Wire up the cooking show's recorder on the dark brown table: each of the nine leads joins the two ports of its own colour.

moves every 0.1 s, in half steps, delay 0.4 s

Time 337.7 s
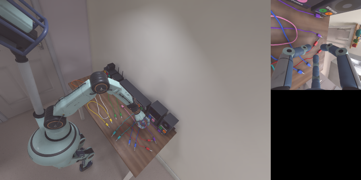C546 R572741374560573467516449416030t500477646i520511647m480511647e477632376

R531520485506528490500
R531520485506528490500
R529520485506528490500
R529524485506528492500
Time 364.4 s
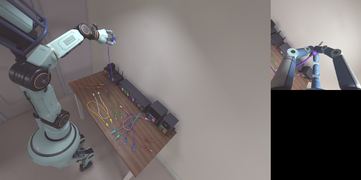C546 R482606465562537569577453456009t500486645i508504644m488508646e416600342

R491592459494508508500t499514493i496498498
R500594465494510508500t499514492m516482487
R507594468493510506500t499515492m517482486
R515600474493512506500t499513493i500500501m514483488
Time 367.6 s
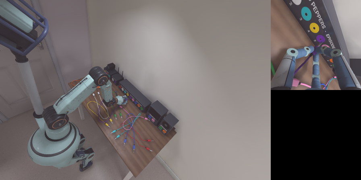C546 R526756452566547559575456451008t500486645i507503644m488507646e470643401

R500498502497498505500
R501498504494498508500
R503498505490498510500
R503498505489496513500
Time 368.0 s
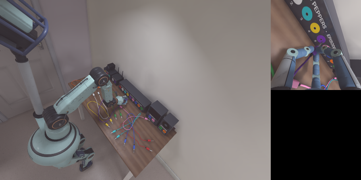C546 R526757452565547560576456452009t500486645i508504644m488508646e471644401

R505498505489496513500
R506496507489498513500
R506498507492498510500
R508498506
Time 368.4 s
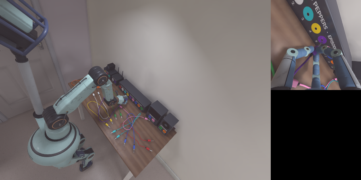C546 R526757453561554558579458456009t500486645i508504644m488508646e470641400

R510500508
R510500510
R513500513
R516500515t499511495i491496495m513486491
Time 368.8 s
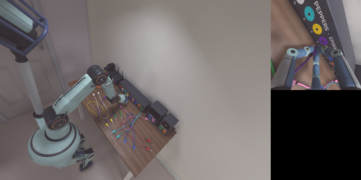C546 R527757454556562555583461460009t500486645i508504644m488508646e468638398

R516500515t500507497i496499498m508491495
R516500517500500500500t499507497i498500499m507490495
R520502518t499509496i498499498m510489493
R523500519t499511495i496497497m512488492
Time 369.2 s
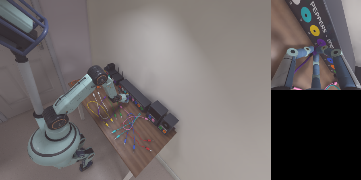C546 R530757456556562555583461460009t500486645i508504644m488508646e469639398

R523500521t499512494i494496496m514488491
R521502520t500513494i491495494m518492490
R514502515t500515492i489495493m520491488
hold
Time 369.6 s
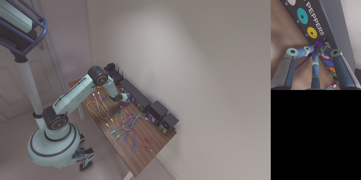C546 R532757458555563555583461460009t500485646i506503642m486506646e470640399

Rt500514493m519490489
R508504510
hold
R508504508
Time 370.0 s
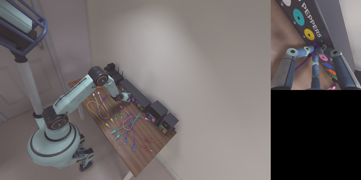C546 R534757460555563555583461460008t500485645i505502642m487506645e470641399

R506504507
R501504504
R498502500
R498502498
Ri490494493m518487488
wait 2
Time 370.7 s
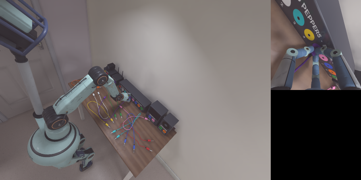C546 R534757460556562555583461460007t500486645i505503642m487507645e470641399

hold
Rt500510495i493496495m513490492
R498502500t500503499i498499499m504497498
Rt500499500i501501500m499501500
Rt500497500i503502500m497501500
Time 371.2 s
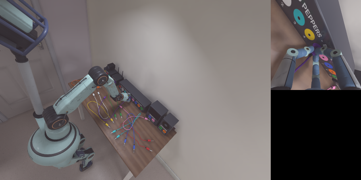C546 R534757460556562555583461460008t500486646i505503641m487508646e470641399

Rt500494500i506503501m495502500
R500500500t500492500i511506503m494502500
Rt500495501i511506504m494502501
Rm497501501
R500496498i506504503
R495484495498498500500i507504503
R488470490498496502500i507504503m501500500
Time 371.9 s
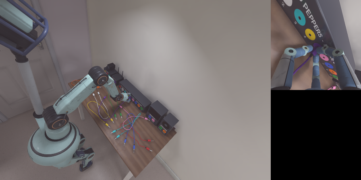C546 R534757460556562555583461460019t500480646i510506642m483510646e470641399

R477452481497492505500
R464438475495490505500i501500500
R444436478495488505500i499499500
R424440482495488505500i498499499
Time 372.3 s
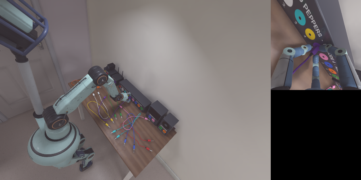C546 R533755459555563555583461461028t500478647i518510646m480511647e469639399

R411450487495488505500
R404462491495486505500
R400476492494486508500
R398492494494488508500
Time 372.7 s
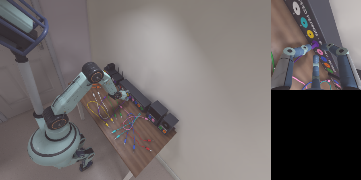C546 R527745455550565557586462466031t500478647i521512647m480511647e462627391

R396508495495488505500
R398522494495488505500
R403538495493486506500
R407550496493486506500
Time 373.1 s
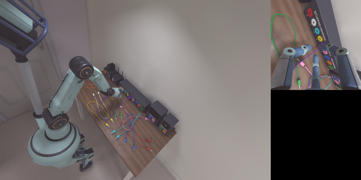C546 R507735452543569559590464476029t500478647i520512646m480511647e449616385

R417558494495488503500
R429564495495488503500
R452568498493488506500
R477562499493488506500
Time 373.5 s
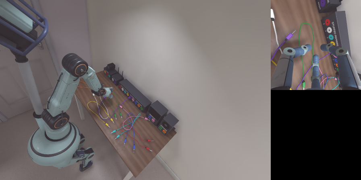C546 R482739450534574559594467487029t500478647i520512646m480511647e443614386

R494548499495488503500
R500532500495488503500
R502514500
hold
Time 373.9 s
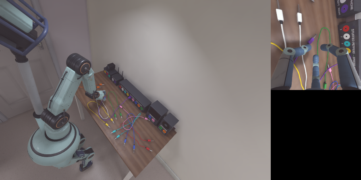C546 R467753449526577558595470497029t500478647i520512646m480511647e445620396

hold
R500500502
R505502515
R509506529
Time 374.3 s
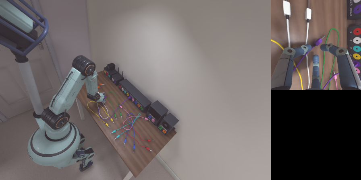C546 R466761449521580557596472505029t500478647i520512646m480511647e449625401

R512512534500498500500
R511518532
R509522523
R504524509
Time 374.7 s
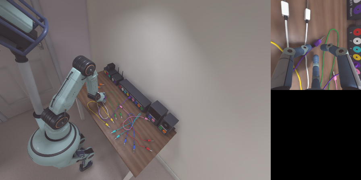C546 R467761451520580557596472505029t500478647i520512646m480511647e449626401

R501516504
R500506500
Rt500499500
Rm499500500
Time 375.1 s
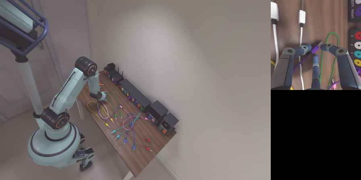C546 R469765457520580557596472506029t500478647i520512646m480511647e450630405

Rt500505500i495497500m505497500
R500504500t500511500i490494500m510494500
R500506500i490494500
Rt500504498i494496497m506496497
R500504500t500505496i492496494m509493493
Rt500509494i489494492m513490490
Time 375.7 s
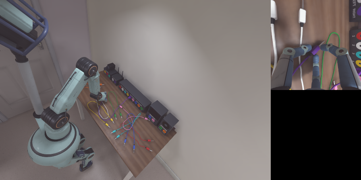C546 R469766457520580557596472506027t500479646i519511646m481511647e451632406

Rt500511494i488494493m514489490
Rt500512494i488493494m515488490
Rt500514493i488493493m517487488
Ri490493494
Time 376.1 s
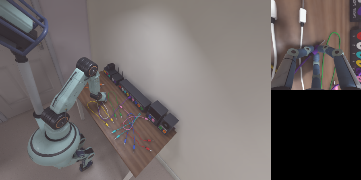C546 R469767457520580557596472506013t500485646i512507646m487509647e452632407

Ri491494495m517486488
R500502498i492494496
R500494498500502500500
R499480496502504500500t500514492i494495497m516485487
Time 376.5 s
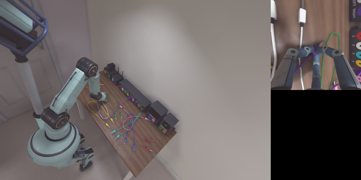C546 R469767457520579557596471506009t500486645i508505643m488508646e451632407

R497456495505508497500
R496438499511512495500t500510495i503501502m511487491
R496434519513514493500
R500440545513516493500i503501503
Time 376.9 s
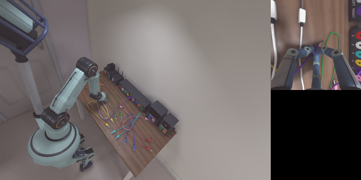C546 R469766457521579557596471505007t500486645i506504642m489508646e451632406

R503458569513516493500i501501501m511486491
R504476581512516491500
R505490585512516491500
R506496589512516491500i499500500
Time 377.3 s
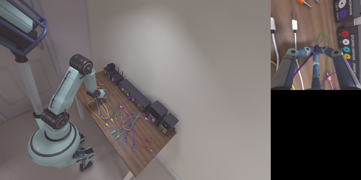C546 R468753459529573561594468494009t500486645i508504643m488508646e445624401

R508500588512516489500t499512493i497498498m512484489
R509506586512516489500t499513493i495497498m514483488
R514516583512516489500t499515491i493496496m516482486
R521526577512514489500t499515491i494497497
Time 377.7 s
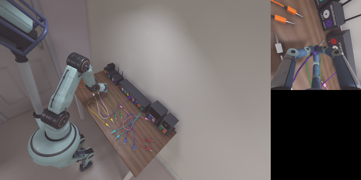C546 R469748474539567563591464481010t500486645i509505644m488508646e439625406

R525534558510514490500t499515491i496498498m516482486
R525536537510516490500t499515492m515482486
R519528522510514490500t499515492i497499499
R513520511506510492500
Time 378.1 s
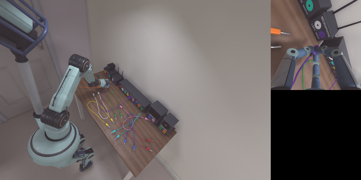C546 R472750496553557563585459465008t500486645i507504643m488508646e436635417

R507512505503504495500t499512493i501501501m513483488
Rt499510495i502501502m510486492
Rt499511494m511486491
Rt499512494
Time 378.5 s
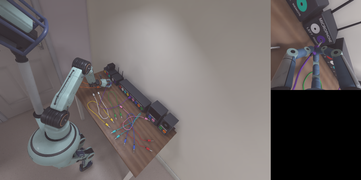C546 R477756504564549560577456454008t500486645i507504643m488507645e435648427

Rt499512494m512486490
R500498502495502507500
R501496504489502513500
R503496503485502516500
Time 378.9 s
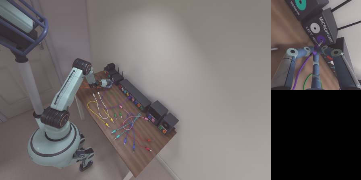C546 R478757504565547560576456452010t500486645i508505644m488507646e435650428

R503498503485502516500
R505498505485504516500
R506496507487504515500
R506498507492502510500
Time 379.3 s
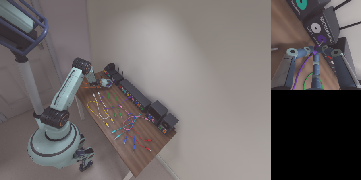C546 R478757504562554557578458454010t500486645i509505645m488507646e435648427

R508500506
R510500510
R510500510
R513500511
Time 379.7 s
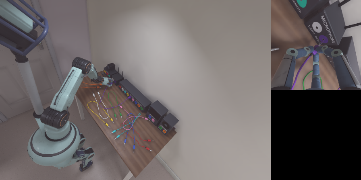C546 R479757505558565550581462456010t500486645i509505645m488507646e436645425

R516500515i492496494m512488491
R518500516t500507497i497499497m507492495
R520498518i500500499m507491495
R523500519t499509496i500499499m510490493
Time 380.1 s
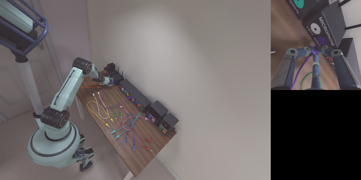C546 R481757507557567549582462456010t500486645i509505645m488507645e437646425

R522500518t499511495i498498499m512489492
R520500518i493496495m516493492
R518502516502500500500t500512494i491495494m518492490
R513502511t500513493i490495493m520490489
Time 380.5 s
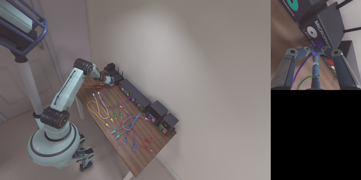C546 R484757510557567548582462457009t500485645i507504642m486507645e438648426

Ri492495495
Rm519489489
Ri493496496
hold
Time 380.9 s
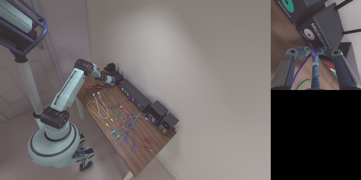C546 R486756512556567549582463457008t500486645i505503641m486507645e439649426

R505502505
R503502503
R500502500
R497502497t500514493i493496496m518488489
hold
R498502498t500511495i495498498m514488491
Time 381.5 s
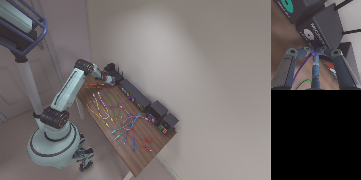C546 R486756512556567549582463457007t500486645i505503641m487507645e440649426

Rt500510495i497499499m512489492
Rm512488492
Rt500508496m510491494
Rt500503499i499499500m503497498
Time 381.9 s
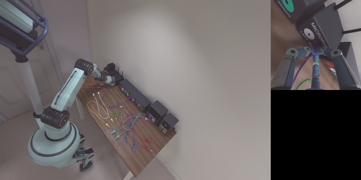C546 R486756512557566549582462456007t500486645i505503641m487507645e439649426

R498498498t500499500i501500500m499500500
R492486494500502500500t500497500i503502500m497501500
R485472489500504500500t500495500i505503501m496502500
R473450481500510500500t500494500i509505503m495503500
R464436475500514500500i510506504
R448434471500516500500i509505504
R434438470500516500500i506504503
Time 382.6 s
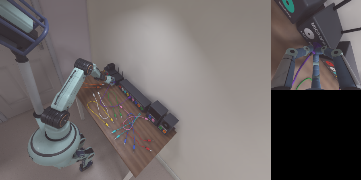C546 R485756511557566549581462456011t500484646i506503641m485509646e439648426

R419448469502516500500
R411460469502518500500i502501501
R407480468500518500500
R405502468500518500500
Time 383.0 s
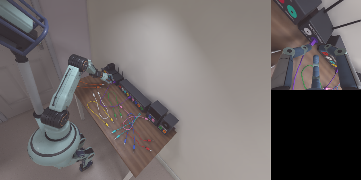C546 R477743506561566544577463449026t500478646i516509645m481511646e433638421

R407528470500518498500
R413546470500516498500
R424560474502516500500
R434568478502516500500
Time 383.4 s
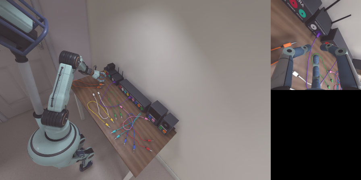C546 R459735498566566537571464439029t500478646i519511647m480512646e422630417

R458570487500516500500
R480566494500516500500
R494550499502516500500
R498532500502514500500
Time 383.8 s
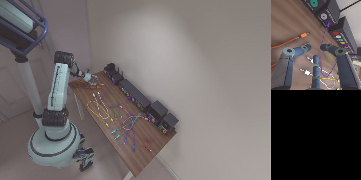C546 R439746491571565528561464430029t500478646i519511647m480512646e411635422

R500516500500508500500
hold
hold
hold
